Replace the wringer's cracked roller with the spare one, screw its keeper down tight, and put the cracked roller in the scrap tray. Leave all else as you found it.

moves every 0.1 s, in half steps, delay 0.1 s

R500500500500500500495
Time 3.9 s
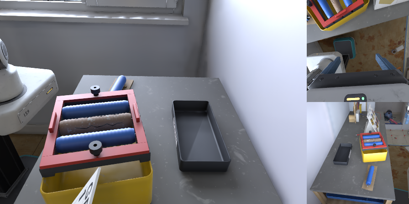C536 R398546334500600499483499401110e360476419

R513504499500518500500
R534508494500544500487
R557514489500572500500
R573518486500594500492
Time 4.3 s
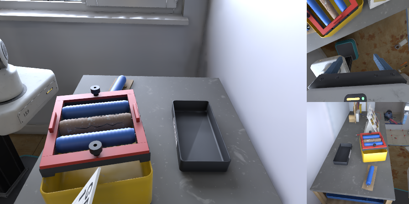C536 R402547333500600499463499407097e361476418

R581522487500604500500
R583522487500608500492
R583520487500608500500
R582520486499608498492
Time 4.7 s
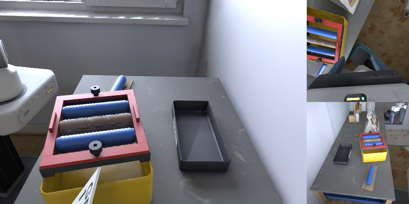C536 R419552331499600499409499458081e367477409

R582522486499608498500
R582522486499608498492
R582522486500608500500
R582520486500608500493
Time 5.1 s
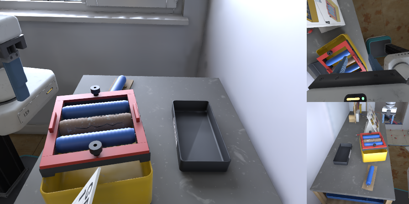C536 R437557328499600499406500533065e377480400

R582520486499608498500
R583520487499608498492
R582522488499608498500
R582524486500608500493
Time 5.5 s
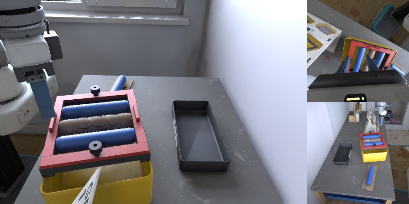C536 R454561325499600500457500590049e388485392

R581528487500604500500
R576534487500598500500
R555536490497574499500
R526534496497538499500
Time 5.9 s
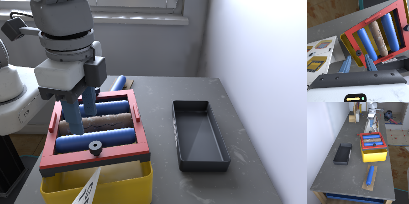C536 R470568322499600501527500596042e400492384

R507524500
R500512500
R500506500
hold
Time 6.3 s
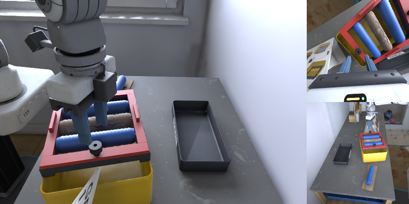C536 R472572322500600500536500593042e403495383

hold
hold
hold
R495514503502514499500
R491530505502526499500
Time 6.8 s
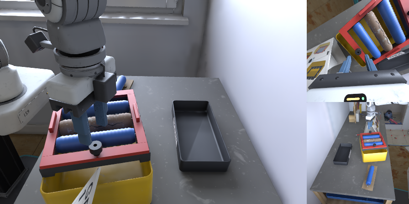C536 R472572322500600500536500593042e403494383

R493542504500520500500
R498544501
R501538502
R500530500500500500460
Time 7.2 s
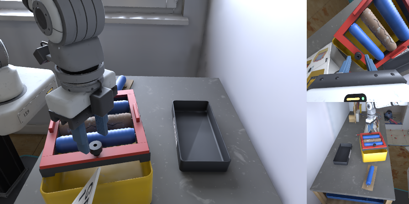C536 R471580323500600500547500588042e403495382

R498516501500500500460
R500506500500500500460
R500500500500500500464
hold
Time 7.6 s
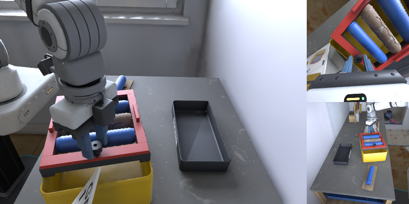C536 R471584323500600500547500588027e404496382

hold
R500498500500492500500
R500498500500450500500
R500498500502406499500
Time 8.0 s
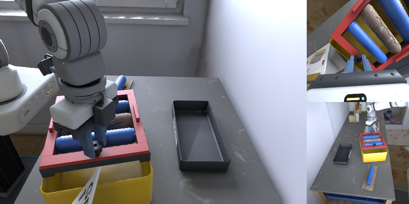C536 R471584323500600500546500589023e404496382

R500498500501382497500
R500498500501376497500
R500498500501376497500
R500498500502376499500
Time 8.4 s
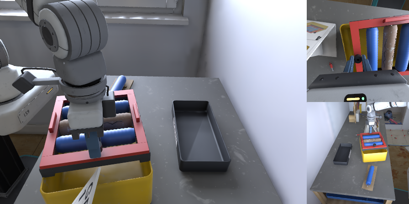C536 R471584323499600500471500596023e404496382

R500498500503376498500
R500498500503376498500
R500498500503376498500
R500498500502376499500
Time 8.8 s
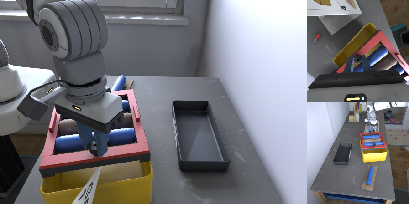C536 R471584323500600499407500537023e404495382

R500498500502376499500
R500498500502376499500
R498498501502376499500
R498498501503376498500
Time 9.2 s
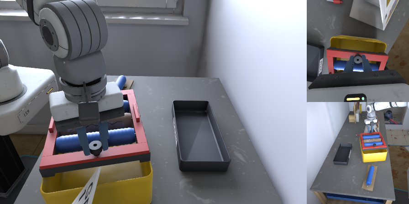C536 R471584323500600499413499451023e404495382

R498498501503376501500
R498498501503376501500
R498498501503376501500
R498498501503376501500
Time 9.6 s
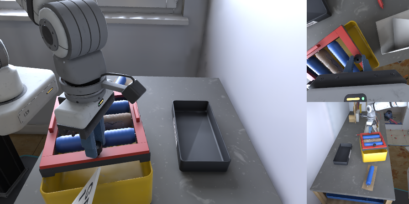C536 R471584323500600499484499401023e404495382

R497498499503376501500
R497498499503376501500
R499498498503376501500
R499498498503376501500
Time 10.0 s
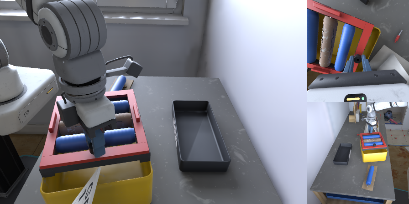C536 R471584323501600499567499426023e404495382

R499498498503376501500
R499498498503376501500
R499498498501376502500
R499498498500384500500
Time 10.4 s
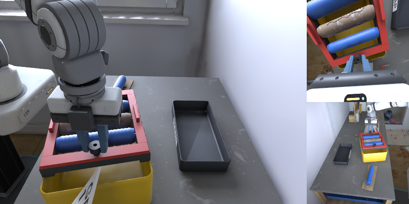C536 R471584323501600500600499506023e404495382

R499498498500424500500
hold
hold
hold
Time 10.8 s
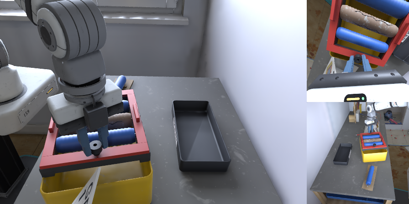C536 R471584323500600500581500558023e404495382

R500498500501500502510
hold
hold
R500500500
R500500500500526500500
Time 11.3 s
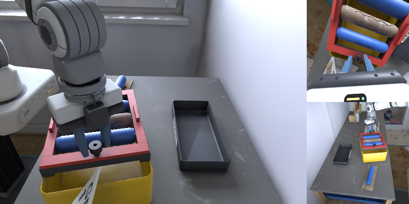C536 R471584323500600500581500559033e404495382

R500500500500572500500
R500500500500606500500
R499500498498616501500
R499500498499618503500
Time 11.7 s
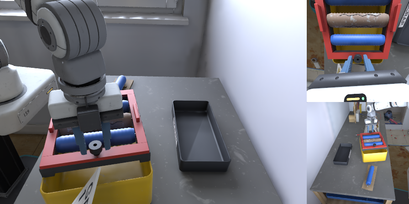C536 R471584323500600501598500518033e404496382

R500500500501618502500
R501500502500618500500
R500500500498618501500
R498498501499618503500
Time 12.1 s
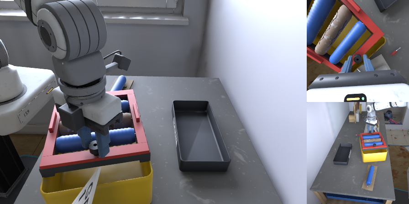C536 R471584323500600500579500438033e404496382

R500500500501618502500
R500500500500620500500
R500500500500620500500
R500498500500618500500
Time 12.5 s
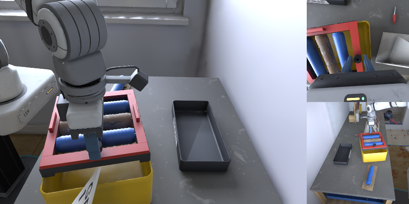C536 R471584323500600500504500400033e404496382

R500500500501618502500
R498500501499618503500
R500500500499618503500
R500498500500618500500
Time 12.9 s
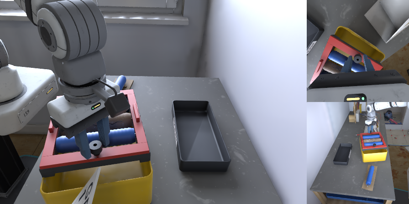C536 R471584323500600500427500431033e404496382

R500500500500618500500
R500500500500618500500
R500500500500618500500
R500498500498618501500
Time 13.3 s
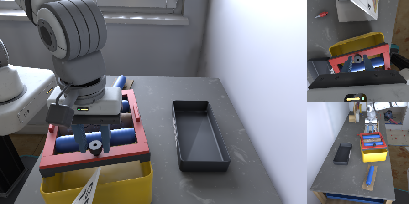C536 R471584323500600500400500510033e404496382

R498498501499618503500
R500500500501618502500
R500500500500618500500
R499500498500594500466
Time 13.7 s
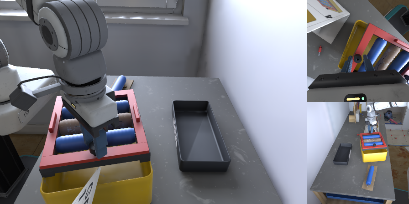C536 R471584323500600500442499581033e404496381

R500498500500548500500
R500500500
hold
hold
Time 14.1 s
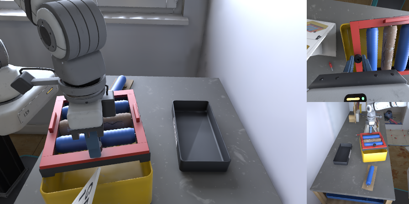C536 R471584323500600501481499598023e404496381

hold
R500500500500474500500
R500500500499430498500
R500500500499396498500
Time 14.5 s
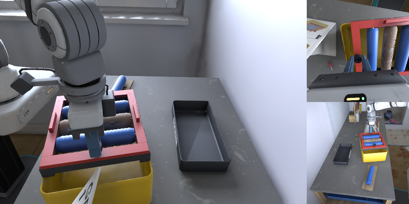C536 R471584323500600501474499597022e404496381

R500500500499382498500
R500500500501380497500
R500500500501382497500
R500500500501382497500
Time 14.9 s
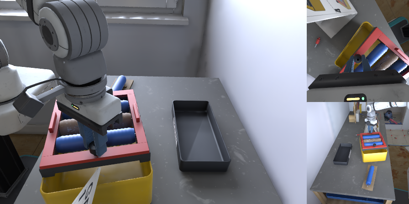C536 R471584323499600500413499549022e404496381

R500500500502382496500
R500500500502382496500
R500500500503382498500
R498500501503382498500
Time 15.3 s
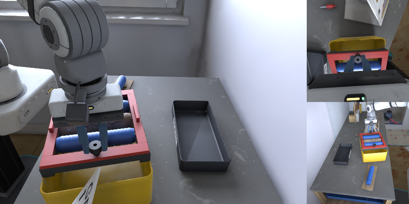C536 R471584323499600499406499467022e404496382

R498500501503382498500
R498500501503382498500
R498500501503382498500
R498500501504382500500
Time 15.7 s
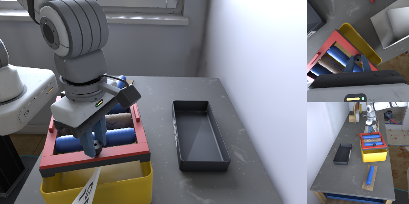C536 R471583323500600499463499407022e404495382

R498500501504380500500
R498500501504380500500
R498500501503382501500
R498500501503382501500
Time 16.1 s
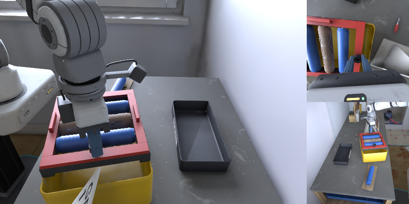C536 R471583323501600499547499412022e404495382

R499500498503382501500
R499500498503382501500
R499500498501382502500
R499500498501382502500
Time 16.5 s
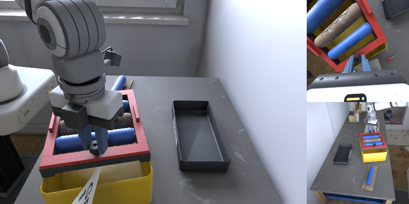C536 R471583323501600500597499477022e404495382

R499500498501382502500
R499500498500406500500
R500500500500452500500
hold
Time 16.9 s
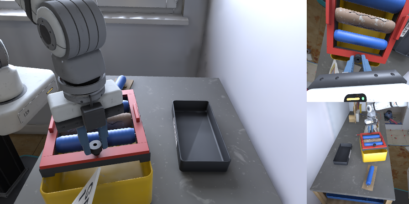C536 R471583323500600500585500553022e404495382

R500500500500498500500
hold
hold
R500500500500500500511
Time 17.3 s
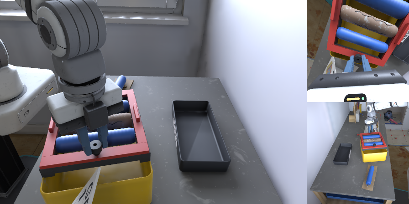C536 R471583323500600500581500558022e404495382

hold
hold
hold
hold
hold
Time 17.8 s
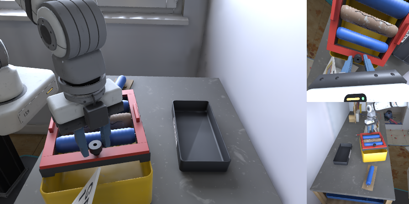C536 R471583323500600500581500558033e404495382

R500500500500526500500
R500500500501572502500
R500500500501606502500
R499500498500616500500
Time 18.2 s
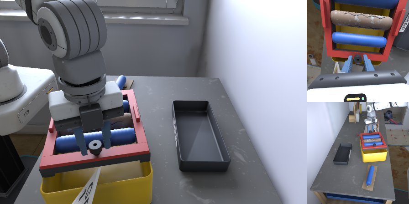C536 R471584323500600501596500529033e404495382

R499500498498618501500
R500498500499618503500
R501500502501618502500
R500500500500618500500
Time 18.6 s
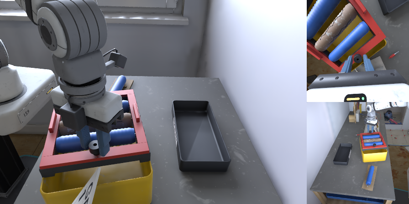C536 R471583323500600500585500447033e404496382

R497498499498618501500
R500498500499618503500
R501500502501618502500
R500500500500618500500
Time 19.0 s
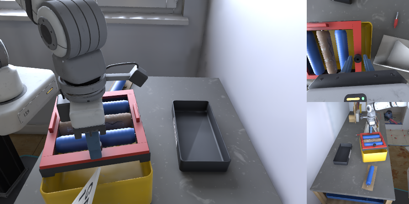C536 R471583323500600500515500401033e404495382

R497500499500620500500
R500500500500620500500
R500500500501618502500
R500500500499618503500
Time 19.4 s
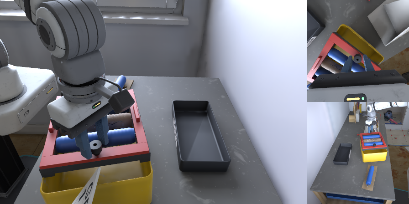C536 R471584323500600500435501424033e404495382

R500500500499618503500
R500500500500618500500
R500500500500618500500
R500498500500618500500
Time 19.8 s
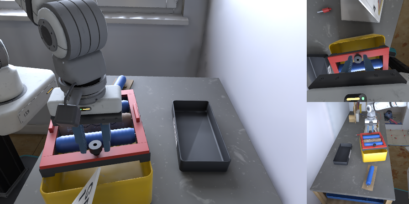C536 R471584323500600500400500499033e404496381

R500498500498618501500
R500500500498618501500
R498500501500618500500
R500500500500618500500
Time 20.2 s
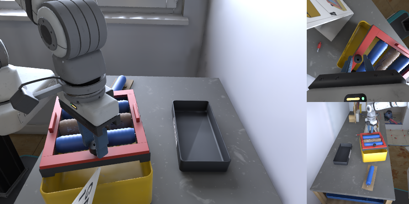C536 R471584323500600500434500575033e404495382

R500498500501594502467
R500500500501548502500
R500500500
hold
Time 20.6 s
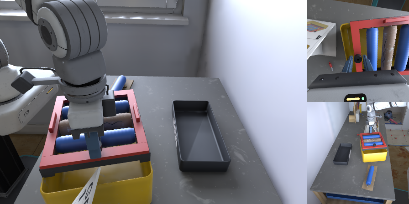C536 R471584323500600501481499598025e404496381

hold
hold
R500500500499474498500
R500498500499428498500
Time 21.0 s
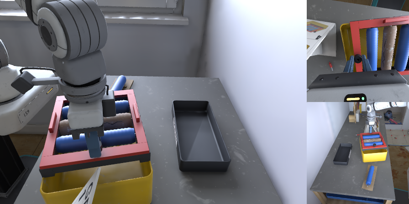C536 R471584323500600501479499598024e404496381

R500498500499394498500
R500498500501384497500
R500498500501382497500
R500498500501382497500
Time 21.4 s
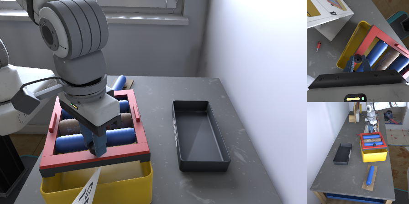C536 R471584323499600500419499558024e404496382

R500498500501382497500
R500498500502382496500
R500498500503382498500
R500498500503382498500
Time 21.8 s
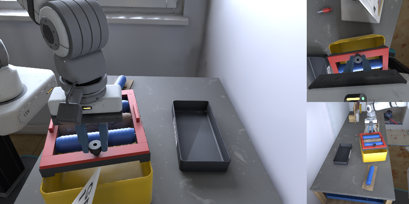C536 R471583323499600500403499477024e404496382

R500498500503382498500
R500498500503382498500
R500498500503382498500
R500498500503380498500
